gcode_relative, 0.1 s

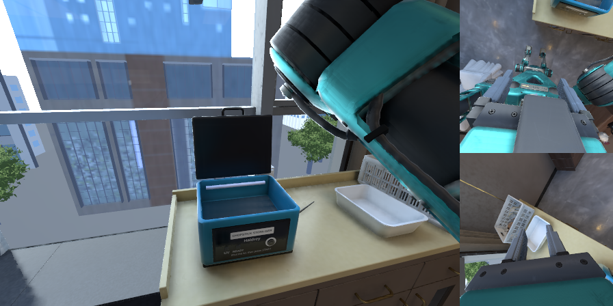R 494 -450 442, -20 -78 -59, -64 57 -52, 40. L 283 23 592, 0 0 -100, 0 -100 0, 94. Camera 131 -20 522, 92 -20 -34, -21 -98 0

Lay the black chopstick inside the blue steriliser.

T1 G91 G1 X15.1 Y-11.0 Z-13.6 A-3.0 B0.7 C3.7 S39.7
